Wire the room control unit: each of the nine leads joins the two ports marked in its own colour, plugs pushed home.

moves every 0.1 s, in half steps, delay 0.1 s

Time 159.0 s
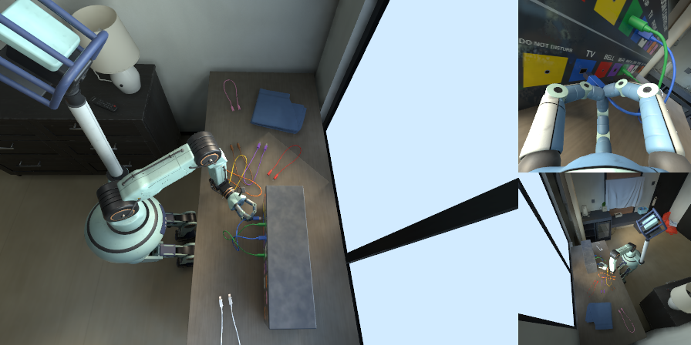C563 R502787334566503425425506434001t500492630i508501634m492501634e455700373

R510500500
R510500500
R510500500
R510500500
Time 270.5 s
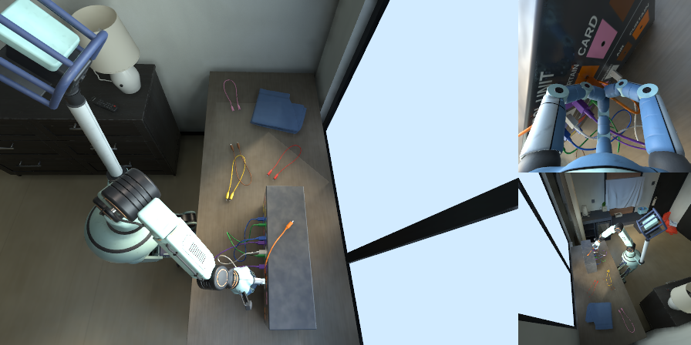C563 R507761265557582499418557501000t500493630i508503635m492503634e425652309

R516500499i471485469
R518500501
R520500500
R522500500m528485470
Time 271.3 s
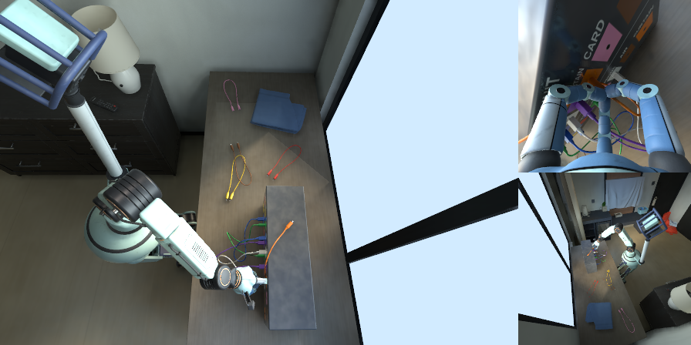C563 R508761265556583499417556501000t500495630i508504635m492504635e425652309

R500502500
R498500500
hold
Rt500513489i472486471m527486472
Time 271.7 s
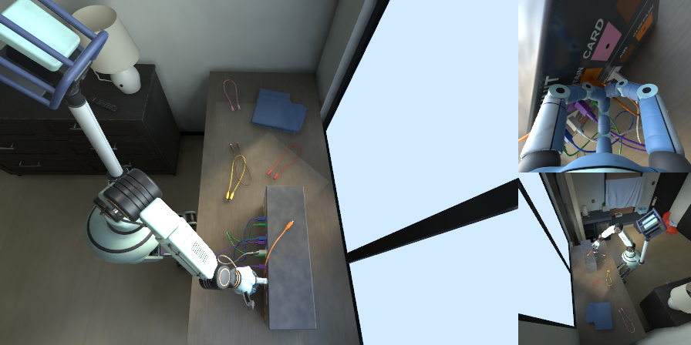C563 R508761265557582499418557501000t500494630i508503635m492503635e425652309

Rt500510492i475488477m523488478
Ri476488478m522488479
hold
R498500498t500505495i483493484m516492485
R494500499t500495499i497501493m502500493
Rt500488502i507507497m492506497
Ri509509498m491508498
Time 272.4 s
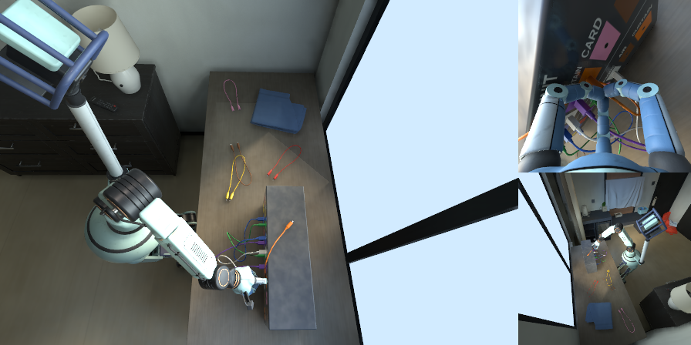C563 R507761265557582499418557501002t500491630i509502633m491502633e425652309

R496498499i510509500m490509500
R494500499t500497501i505504501m495504501
R490498500i502501501
R486494501m500499501
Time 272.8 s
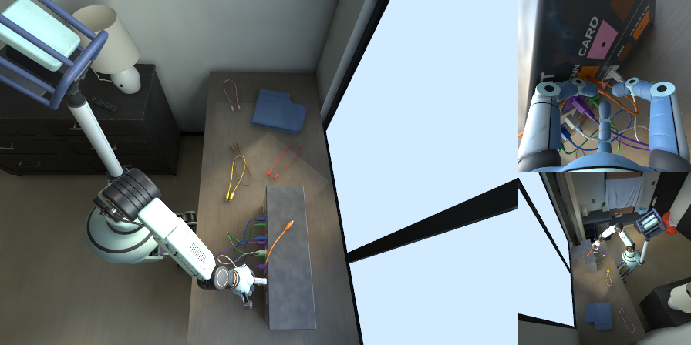C563 R506761265557582499418557501024t500481633i517511632m483511632e424651309

R482490501
R478486500m501499500
R469472496
R463454489
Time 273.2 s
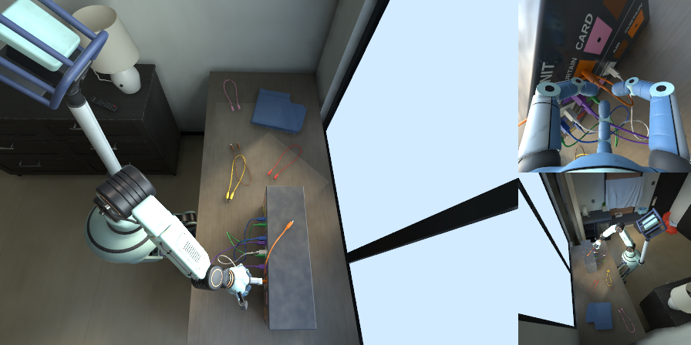C563 R501757265557582499418557501023t500481633i517510633m483510633e420648311

R475434476500494500500
R496422470502488500500
R523420483502478500500
R542426506500470500500
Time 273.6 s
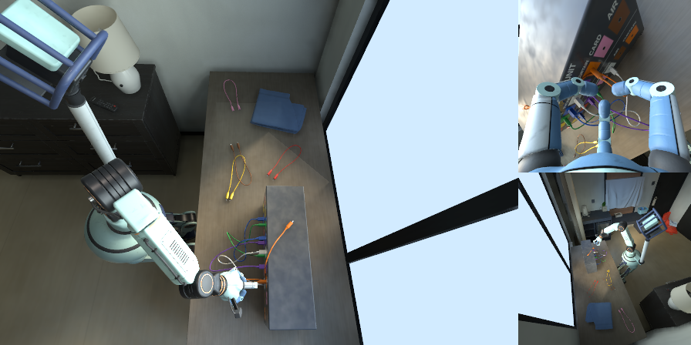C563 R498744261557582503418557496023t500481633i517510633m483510633e415645313

R551440535500466498500
R553456557502464498500
R554468571502464500500
R555478579500464500500
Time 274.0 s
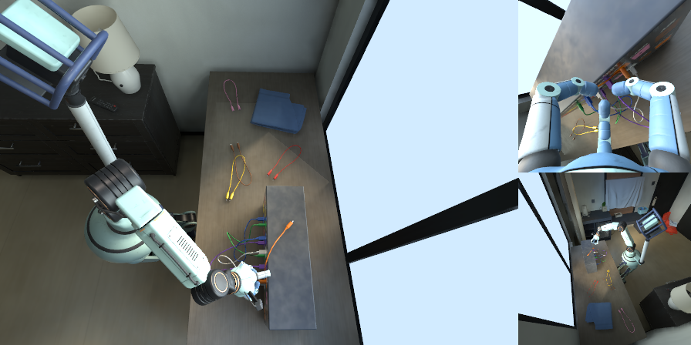C563 R509732270555582517422557475023t500481633i517510633m483510633e416646313

R555486585500464500500
R555490589502466500500
R551494588502466500500
R549494587502466498500
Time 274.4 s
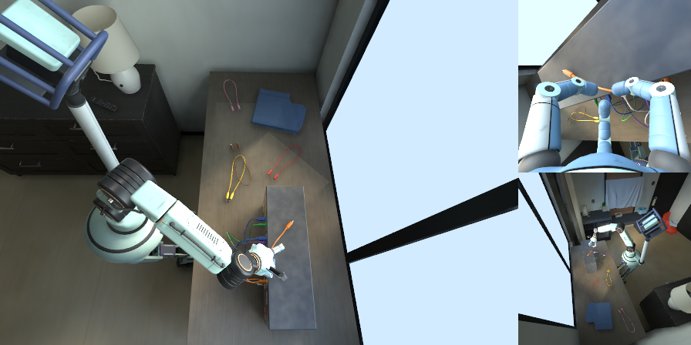C563 R520729289548582531430557456023t500481633i517510633m483510633e422648315

R546498583502470498500
R540504574500474500500
R531514557500480500500
R521524537502488498500
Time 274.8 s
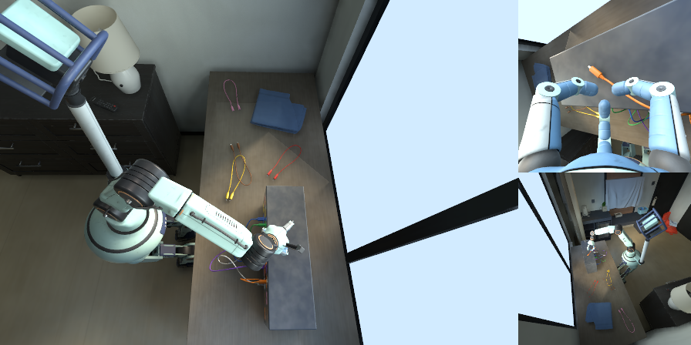C563 R529729306540582540442557442023t500481633i517510633m483510633e429653317

R512530520502494498500
R508526509
R503514504
R500506500
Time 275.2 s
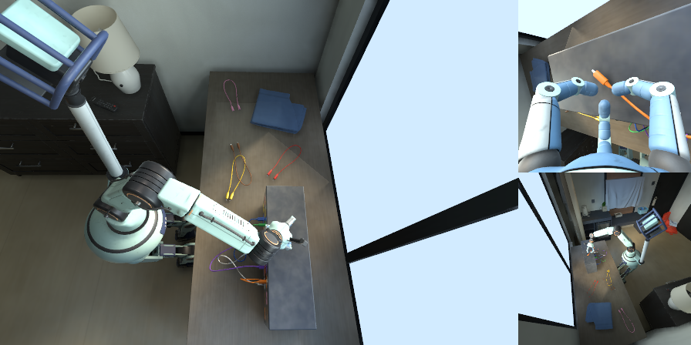C563 R532734310539582542445557440023t500481633i517510633m483510633e433655317

hold
hold
hold
R508512509500498500500
R515524516
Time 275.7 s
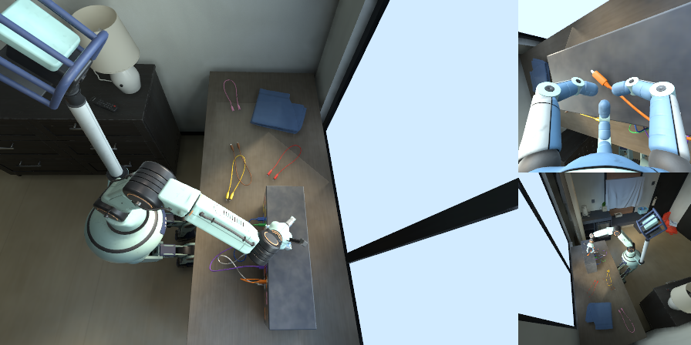C563 R532735310539582542445558440023t500481633i517510633m483510633e433655317

R515528516
R510524512
R503516508
R502510502
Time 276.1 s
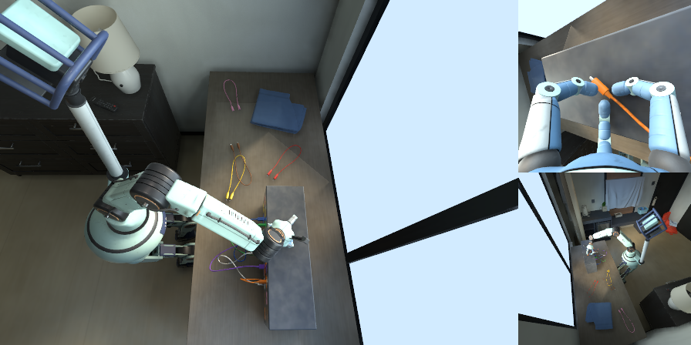C563 R535740313539582543445558439023t500481633i517510633m483509632e436658317

hold
R502508500i499500500
Rm500501501
Rt500505499i496498500m504499500
Ri496499500
Rt500505500i495499500m505499500
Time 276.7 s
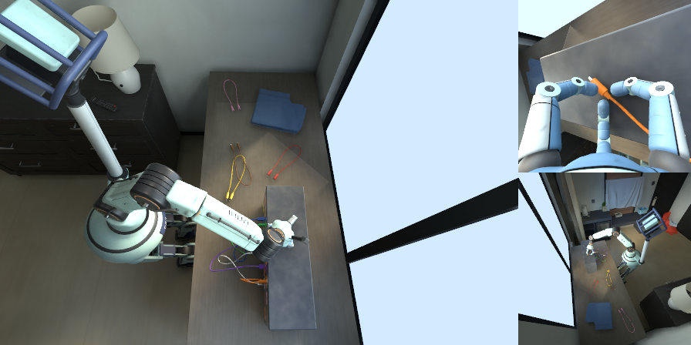C563 R535741313539582542445557439020t500483633i516508633m483508633e436658317

R502506502t500504500i495499500m505499500
Rt500503500i495499500m505499500
Rt500498500i495498500m505499500
Ri495498500m505498500
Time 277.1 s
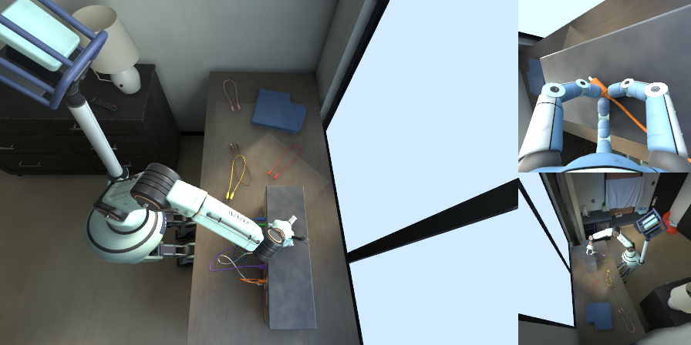C563 R535741313539582542445557439011t500487632i511506633m487506633e436658317

Rt500498501i495498500m505498500
Ri499500500m505498500
Ri498500499m502501499
Rt500503498i494498495m506499495
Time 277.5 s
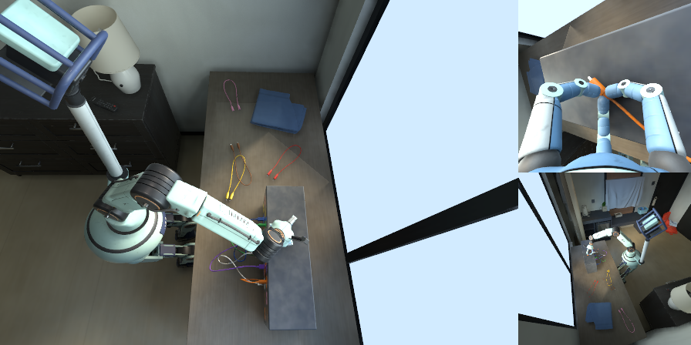C563 R535741313539582542445557439009t500485632i510505633m490504634e436658317

hold
R500502502i494497496m505499496
R500494502
R500488502t500502500m506498497
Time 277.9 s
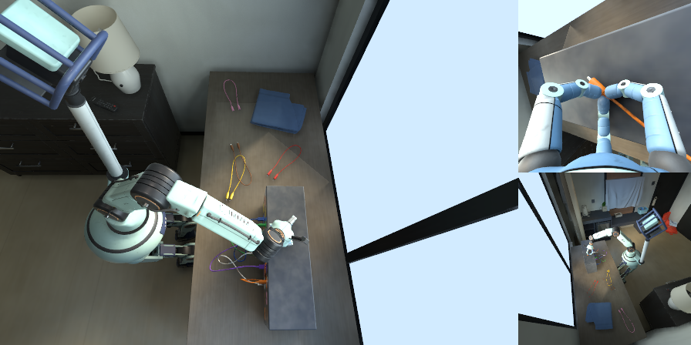C563 R535741313539582542445557439007t500487630i509504632m490504632e436658317

R500482500t500502500i493497496m507498496
R500480500t500503499i492497495m508497495
R502480500t500503499i491496494m509497494
R502482500t500503499m510496494
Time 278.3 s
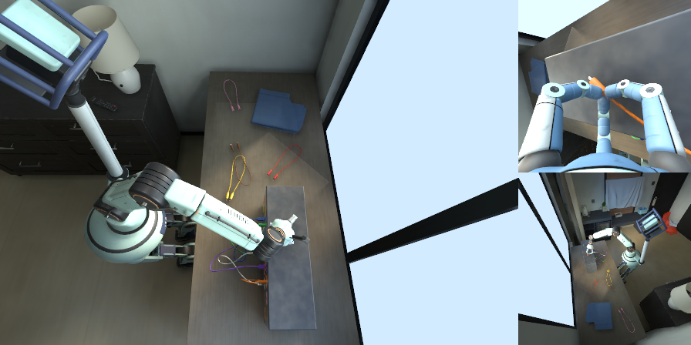C563 R535737313539582542445558439005t500489630i509504633m490504633e435657317

R500484500t500503499i489495493m510496493
R500488500t500503499i489495492m511495492
Rt500503499i487495491m512496492
Rm513496491
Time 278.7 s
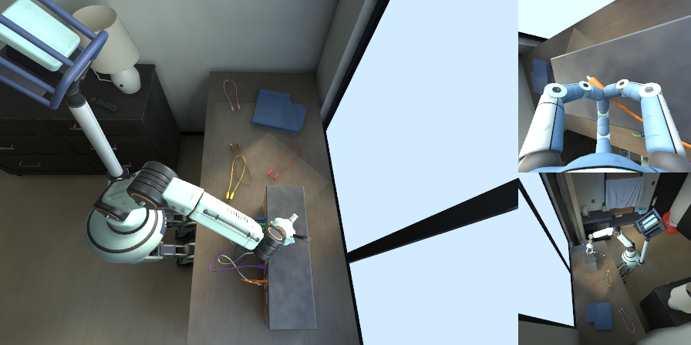C563 R535734313539582542445558439002t500491629i509502633m491502633e434657318

Rt500503499
hold
Rt500504499
R491496485500504500500t500504498i485494489m514495490
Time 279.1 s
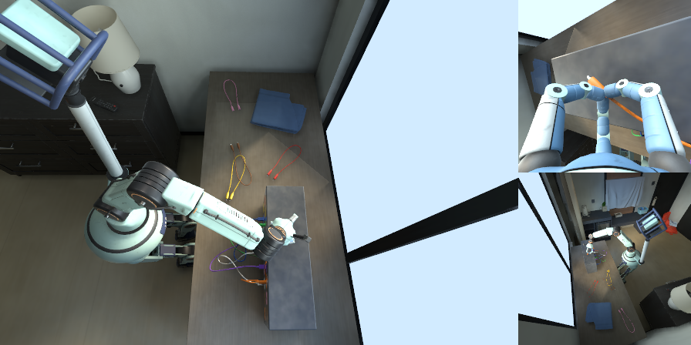C563 R535734313539582543445558439002t500492629i509502633m491502633e434657318

R474490460502510500500t500505498m515494489
R456488437502518500500
R444490419502524498500i484494488
R441494413502526498500t500505497
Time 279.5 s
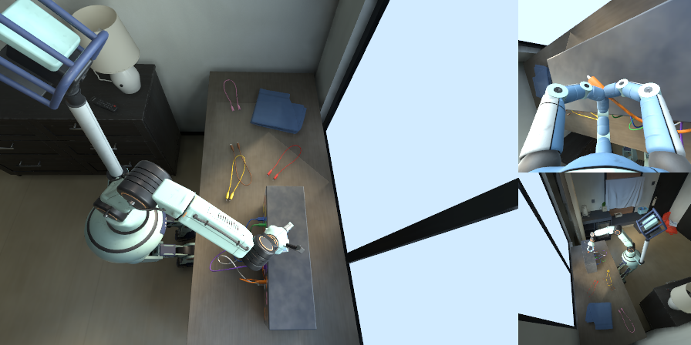C563 R529732304543581540440559445001t500492630i509502634m491502633e430654316

R438498408502526500500
R438504408502528500500
R437506410502528498500
R437510410500528498500
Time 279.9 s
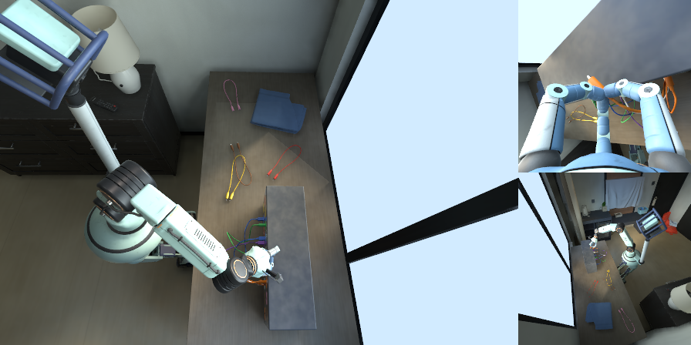C563 R514732281553579530431561462001t500492630i509502634m491502633e420648313

R439514410500530498500
R444522409500530500500
R452532407500530500500
R461544408500532498500
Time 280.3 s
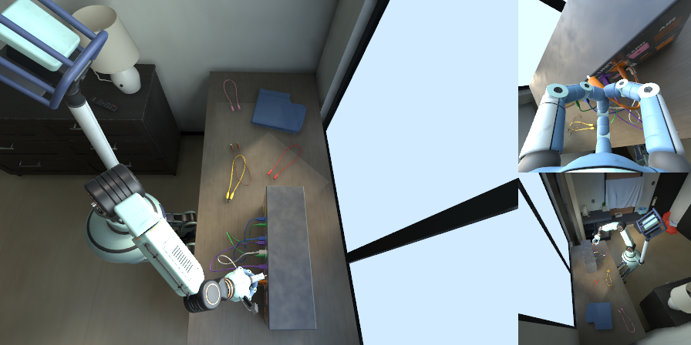C563 R503736263559578520425562476001t500492630i509502634m491502633e416647310

R475552409500534498500
R488564415500532498500
R500576423498528498500
R506588444498522500500
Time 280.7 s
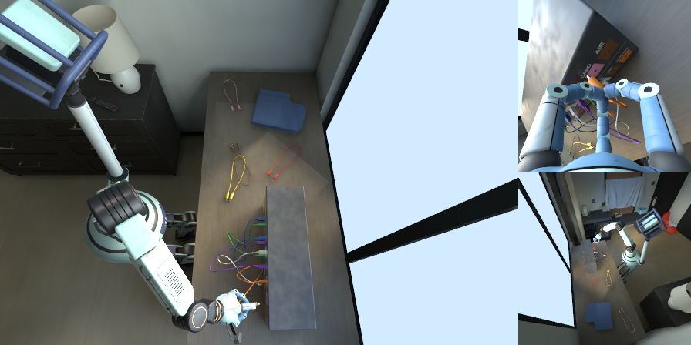C563 R499750242564577504423564496001t500492630i509502634m491502633e420653298

R506602468498514500500
R504604489
R502602500
R503590504
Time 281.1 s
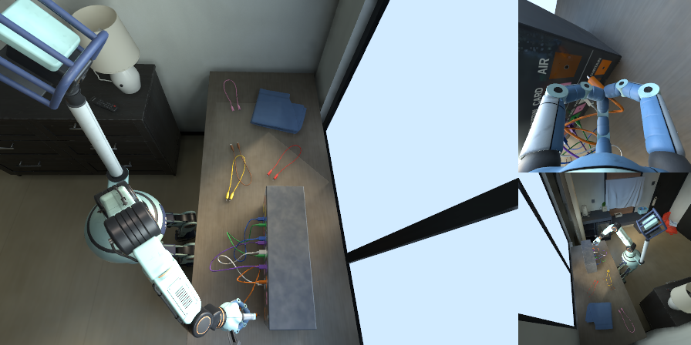C563 R500770237564577500423564501001t500492630i509502634m491502633e425660291

R505574503
R506554501
R506540501
R504526501
